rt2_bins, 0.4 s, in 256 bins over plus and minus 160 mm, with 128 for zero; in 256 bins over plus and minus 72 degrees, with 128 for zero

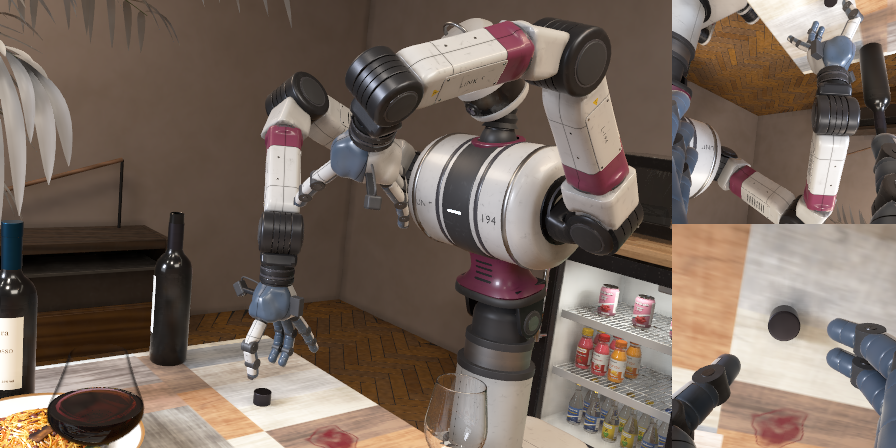R 558 -72 78, 0 0 -100, -94 -34 0, 63, tips 0 -42 145, 23 39 147, 0 39 147, -23 102 129. L 568 128 399, -37 -61 -70, 85 -52 0, 126, tips 0 76 145, 23 -74 147, 0 -74 147, -23 -74 147. Camera 1203 914 540, -60 -78 -17, -80 59 10

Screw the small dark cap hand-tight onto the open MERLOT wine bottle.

0 129 126 91 128 128 128 156 128 132 128 128 124 128 128 124 128 128 128 128 128 128 128 128 128 128 0 128 128 128 128 128 128 128 128 128 128 128 128
